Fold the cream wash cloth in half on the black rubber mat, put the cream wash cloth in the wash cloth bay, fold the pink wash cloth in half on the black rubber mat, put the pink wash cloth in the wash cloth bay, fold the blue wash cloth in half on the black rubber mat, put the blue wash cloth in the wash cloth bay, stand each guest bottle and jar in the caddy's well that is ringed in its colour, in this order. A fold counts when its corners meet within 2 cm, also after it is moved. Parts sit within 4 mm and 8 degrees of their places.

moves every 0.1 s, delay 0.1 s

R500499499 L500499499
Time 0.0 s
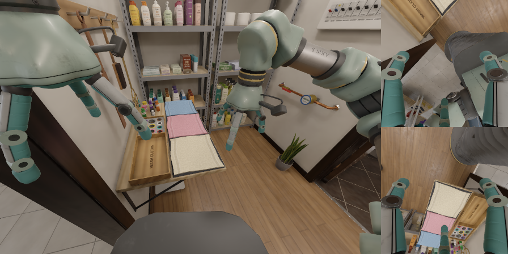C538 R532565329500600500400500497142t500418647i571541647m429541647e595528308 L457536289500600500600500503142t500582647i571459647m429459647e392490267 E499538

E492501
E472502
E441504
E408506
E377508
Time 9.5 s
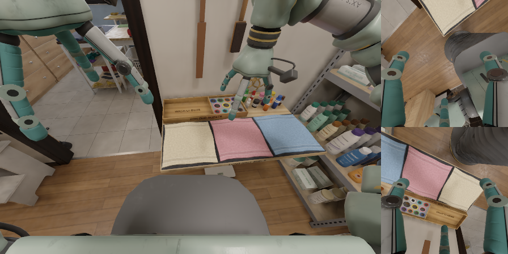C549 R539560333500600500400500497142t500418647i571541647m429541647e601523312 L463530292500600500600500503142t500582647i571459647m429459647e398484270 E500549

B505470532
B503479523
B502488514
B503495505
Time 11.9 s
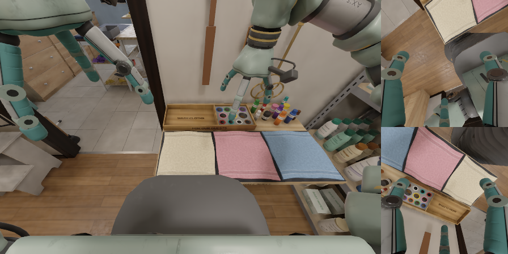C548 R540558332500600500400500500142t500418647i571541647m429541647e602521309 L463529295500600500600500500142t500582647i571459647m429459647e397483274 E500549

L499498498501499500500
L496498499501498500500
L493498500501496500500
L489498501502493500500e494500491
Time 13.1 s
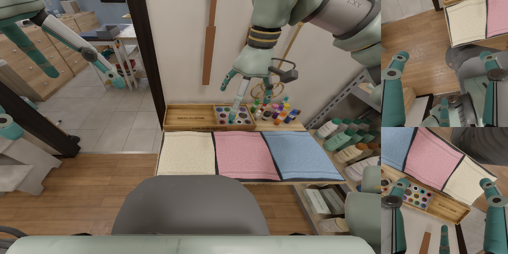C548 R540558332500600500400500500142t500418647i571541647m429541647e602521309 L447527297500600508594497534142t500582647i571459647m429459647e388484259 E500549

L458498497505475496500e477512463
L456500496505474495500e476516462
L454502494504473493500e475520462
L454505493503473492500e474524462
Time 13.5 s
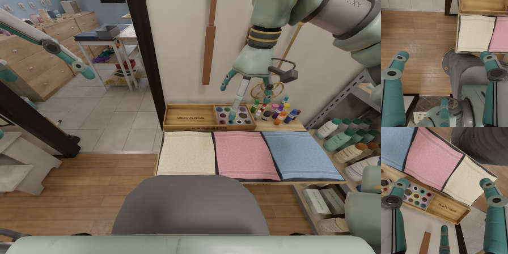C548 R540558332500600500400500500142t500418647i571541647m429541647e602521309 L434527297502599514581490558142t500582647i571459647m429459647e380489246 E500549

L454508492503473491500e474528463
L455512491502473490500e474532465
L457516491502474488500e474537468
L460520491500475487500e475540472
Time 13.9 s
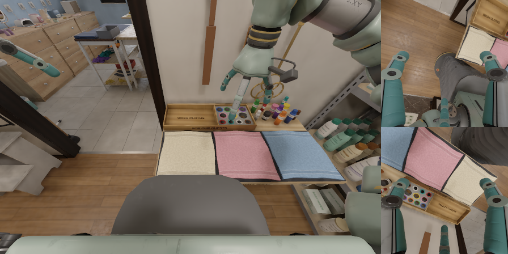C548 R540558332500600500400500500142t500418647i571541647m429541647e602521309 L419530295509598518559480578142t500582647i571459647m429459647e371498235 E500549

L464524492499476486500e476543476
L469529493498478486500e477546482
L475532496497479486500e478549488
L481534499496482485500e480550494
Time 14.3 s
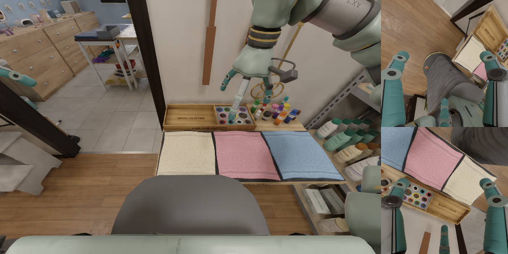C548 R540558332500600500400500500142t500418647i571541647m429541647e603521310 L409539293520596520534474590142t500582647i571459647m429459647e364514228 E500549

L487536502495484485500e483550501
L494536505494486486500e484550507
L501537507493488487500e487547514
L507536510493490488500e489546520
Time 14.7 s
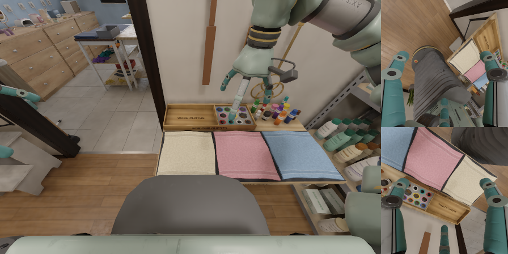C548 R540558332500600500400500500142t500418647i571541647m429541647e603521310 L406550294532593519514475596142t500582647i571459647m429459647e358530229 E500549

L513534512492493489500e492541527
L518532514492495491500e493539535
L523529515492497493500
L527526516492498496500e500531544
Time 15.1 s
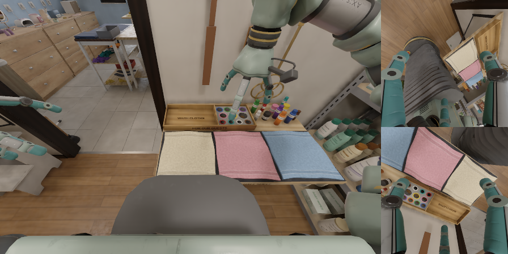C548 R540558332500600500400500500142t500418647i571541647m429541647e603521309 L411561299541590514504483598142t500582647i571459647m429459647e356542237 E500549

Re498500501 L530523516492499498500e502523547
L532520516492500500500e506519549
Re499502501 L532516515493501502500e507510548
Re499502501 L533513514493502504500e509503549
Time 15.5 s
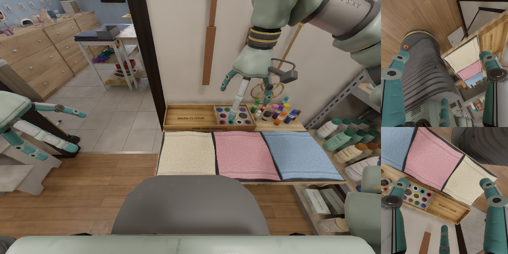C548 R540558332500600500400500500142t500418647i571541647m429541647e603521309 L420568303543590506504491600142t500582647i571459647m429459647e357549251 E500549

L531511513494502506500e511496545
L530509511495501507500e513491544
L527507509496501509500e513487540
L524505508497500510500e514485538
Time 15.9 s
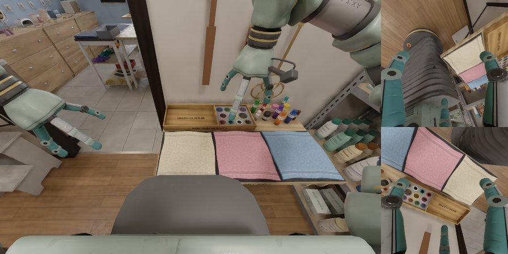C548 R540558332500600500400500500142t500418647i571541647m429541647e603522309 L429572307536593500506498600142t500582647i571459647m429459647e360547265 E500549

L521504506498500511500e515482535
L518502506498499511500e515478531
L516502505499499512500e514476527
L513501504499499512500e515473524
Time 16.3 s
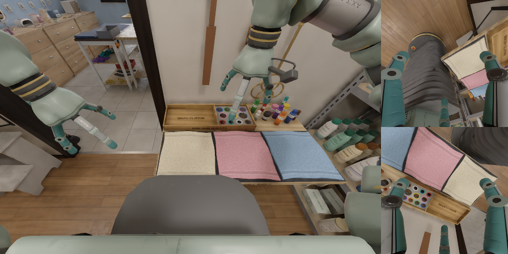C548 R540558332500600500400500500142t500418647i571541647m429541647e602521309 L434573310525597497505501600142t500582647i571459647m429459647e365540275 E500549

L510500503500499512500e515474521
L507499503500498511500e514477518
L505499502501498510500e513478514
L504499502501498510500e511479512
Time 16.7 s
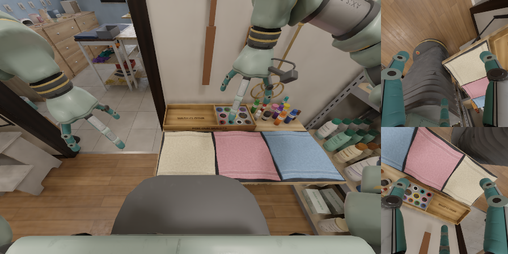C548 R540558332500600500400500500142t500418647i571541647m429541647e602522309 L437574311513599497503502600142t500582647i571459647m429459647e369533280 E500549

L503498502502498509500e511480510
L502498501502498508500
L501498501501498507500
L500498500501498505500e507489505
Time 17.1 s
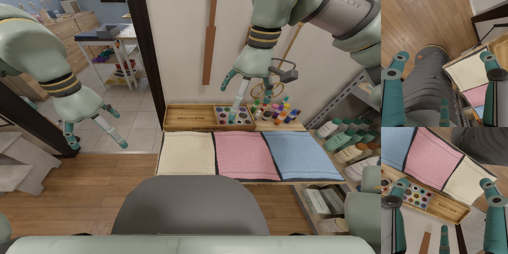C548 R540558332500600500400500500142t500418647i571541647m429541647e602522309 L437574312504600499501501600142t500582647i571459647m429459647e372527283 E500549

L500498500501499504500
hold
hold
hold
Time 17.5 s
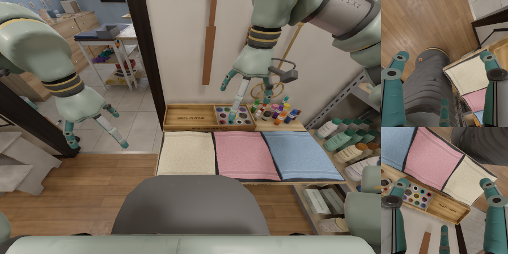C548 R540558332500600500400500500142t500418647i571541647m429541647e602522309 L437574312500600500500500600142t500582647i571459647m429459647e373525284 E500549

hold
hold
hold
L501497498
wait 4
R500502499500497500500t500501500i499500500m501500500 L504500500t500499500i499500500m501500500
R499505498500494500500 L507501502
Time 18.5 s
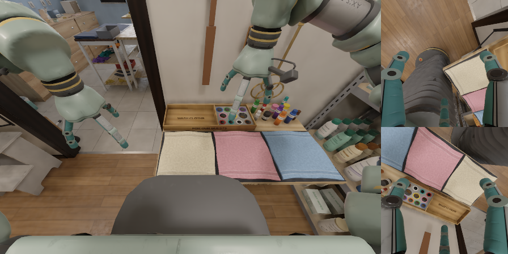C548 R540558332500600500400500500142t500418647i571541647m429541647e602522309 L437573312500600500500500600142t500582647i571459647m429459647e373524284 E500549

R497509498500491500500t500505502i493496503m507496503 L511503504t500495502i493504503m507504503
R496511498500489500500t500503500i498498500m502498500 L514503505t500498500i498501500m502501500
R495513498500486500500t500508502i490494503m510494503 L517505506t500494502i492505503m508505503
R495515497500484500500t500500499i501500499m499500499 L518505507t500499499i500500499m500500499
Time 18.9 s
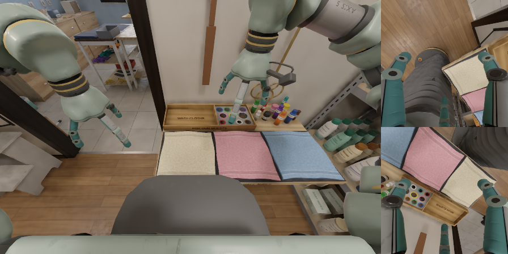C548 R539561332500600500400500491138t500422648i566538648m434538648e602523310 L440574313500600500500500600139t500578647i567461648m433461648e376524288 E500549

R494517497500482500500t500504501i495497501m505497501 L520507507t500495501i494504502m506504502
R493518496500481500500t500512502i484491503m516491503 L521508508t500487502i483510503m517510503
R492520496500480500500t500501499i501501499m499501499 L523510508t500499499i501500499m499500499
R491521496500479500500t500508501i491495501m509495501 L523510509t500493501i491505501m509505501
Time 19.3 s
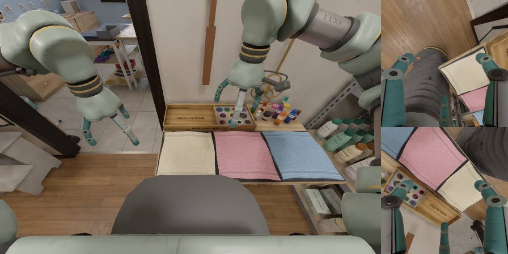C548 R537567331500600500404500472117t500431649i557533650m443533650e601526312 L446577316500600500500500600117t500569649i557467650m443467650e381525294 E500549

R491523496500478500500t500496497i508505496m492505496 L524512509t500505497i508495496m492495496
R490523496500477500500t500502500i499499500m501499500 L524512508t500497500i497502500m503502500
R490525496500476501500t500514500i485491500m515491500 L524514508t500485500i483510500m517510500
R489525496500475501500t500503499i500500498m500500498 L524514507t500498499i501500498m499500498
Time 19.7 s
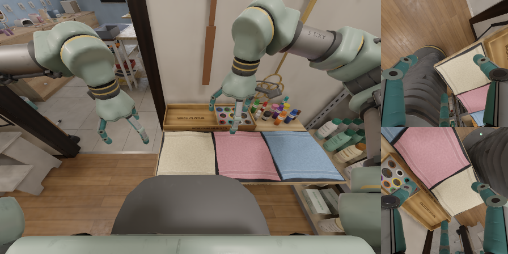C548 R534574330501600500414500450120t500431648i559534649m441534649e600530314 L453581319500600500500500600120t500569648i558466649m442466649e387526301 E500549

R489526495500475501500 L524516507t500501499i506497498m494497498
R488526495501475500500t500501499i503502499m497502499 L523516506t500499499i503498498m497498498
R488526495501475500500t500513500i486492500m514492500 L522517505t500500499i502499498m498498498
R487526494501475500500t500503499i498499499m502499499 L521517504t500494500i492505500m508505500
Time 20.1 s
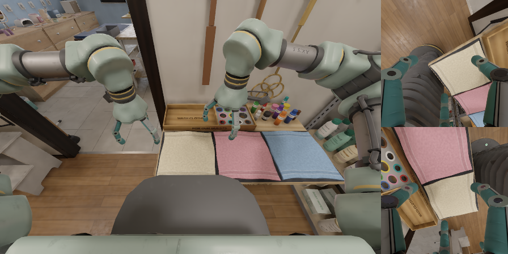C548 R530583329500600500430500428111t500437647i556532648m444532648e597535316 L460586321500600500500500600112t500564647i556468648m444468648e393529307 E500549

R487525494500475500500t500499499i501501499m499501499 L521519504t500500499i500500499m500500499
R487525494500475500500t500503499i497499499m503499499 L521519504t500492500i494503500m506504500
R487525495500476500500t500499500i501500499m499500499 L520520503t500484500i483509500m516509500e520511515
R487524495500477500500t500504501i492495500m508495500 L518520503t500497500i498501500m502501500e518510513
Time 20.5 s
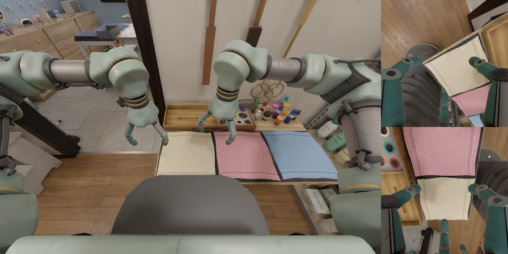C548 R526591328500600500453500412098t500443646i550529647m450529647e594538318 L467592323500600500500500600101t500558647i551471647m449471647e399533312 E500549

R487523495500478500500t500499501i501500500m499500500 L517520502t500498500i493504500m507504500
R488522494500480500500i500500499m500500499 L515520502t500505500i505497499m495497499
R489521494500481500500t500504500i496498500m504498500 L514519502
R489519494500482500500t500502500i499499500m501499500 L513518501t500499500i503499500m498499500
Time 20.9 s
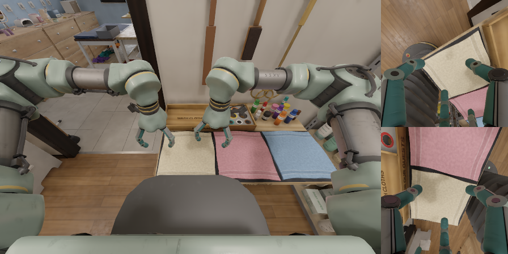C548 R522599327500600500475500403096t500443647i548528647m452528647e591542320 L472599324500600500500500600090t500555647i545474647m455474647e403536315 E500549

R490517495500484500500t500505499i494496500m506496500 L512516500t500499500i501500500
R491515496500485501500t500510499i487493499m513493499 L511515500500500500500t500500499
R492513496500487501500t500500499i498499500m502499500 L509513500t500496500i493504500m506503500
R494511496500489500500t500498500i504503500m496503500 L507510499t500499500i499501500m501500500
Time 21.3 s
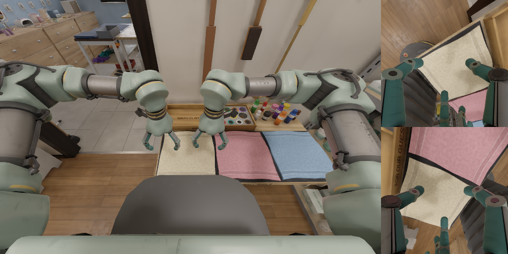C548 R519604325500600500492500400077t500451646i539523646m461523646e588545321 L476604324500600500500500600092t500554647i547473647m453473647e407539317 E500549

R496507497 L505506499t500494500i493504499m507504499
Ri505503500m495503500 Lt500501500i502499500m498499500
Lt500501500
L500499499m496498500
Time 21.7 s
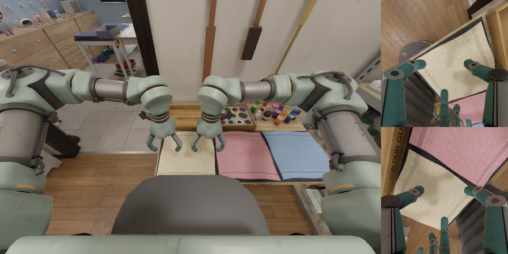C548 R517607325500600500500500400089t500447647i545526647m454526647e587546321 L477607324500600500500500600084t500551647i543475647m457475647e408541318 E500549

L500499499
Li501499500
hold
hold
R500497498
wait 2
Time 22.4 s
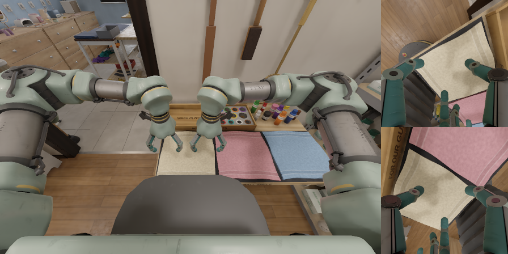C548 R517607325500600500500500400090t500447647i546527647m454527647e587545322 L477607324500600500500500600090t500553647i546474647m454473647e408541318 E500549

hold
hold
R500502499t500503500i497498500m503498500 L501502499t500497500i497502500m503502500
R500504499t500510499i488493499m512493499 L501504499t500490499i488507499m512507499
R501508499t500505500i496497500m504497500 L502508500t500495500i496502500m504502500
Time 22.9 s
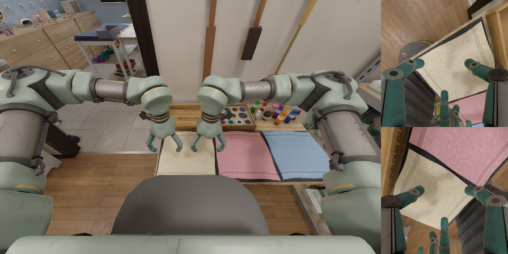C548 R517607325500600500500500400083t500450646i543525647m457525647e587546322 L477608324500600500500500600083t500550647i543475647m457475647e408541318 E500549

R501510499t500504500i495497500m505497500 L502510500t500495500i496502500m504502500
R501512499t500514498i484491497m516491497 L502512500t500497500i496502500m504502500
R501514500t500505500i496498500m504498500 L502514500t500489498i486508497m514508497
R501515500t500504500i497498500m503498500 L502515500t500495500i496503500m504503500
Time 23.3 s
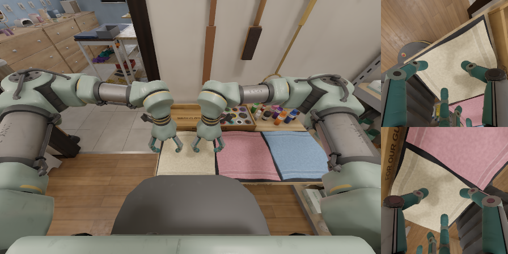C548 R518611325500600500500500400056t500462645i530518645m470518645e587548322 L478611325500600500500500600067t500542646i535480646m465480646e409544319 E500549

R501516500t500504500i495497500m505497500 L502516500t500496500i496502500m504502500
R501516499t500515497i481489494m519489494 L502516500t500497501i499500501m501500501
R501516499t500504501i497498501m503498501 L502516500i496502501m503502501
R501516499t500502501i501501501m499501501 L502515500t500496500
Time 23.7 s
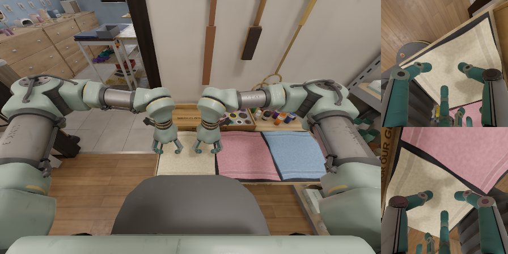C548 R518616325500600500500500400036t500470645i521512643m479512643e587552322 L479617325500600500500500600056t500537646i531482646m469482646e410547319 E500549

R501515499t500500501i500500502m500500502 L502515499t500496500i496502500m504502500
R501515499t500501500i502501501m498501501 L501515499t500496500m503502500
R500514499t500502499i496498499m504498499 L501514499t500495499i493505498m507504498
R500513499t500500501i502501501m498501501 L500513499t500487496i482511493m518510493
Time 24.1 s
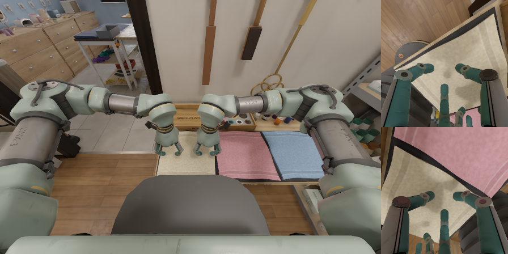C548 R518622325500600500500500400042t500469646i524514646m475514646e587555321 L479622325500600500500500600046t500532646i526484646m473485646e410551320 E500549

R500512499 L500512499t500497500i496502499m504502499
R500510499t500500501 L500510500t500502502i505497502m496498502
R500509499t500501500 L500509499t500505503i510494504m491495504
R500507499 L500508499
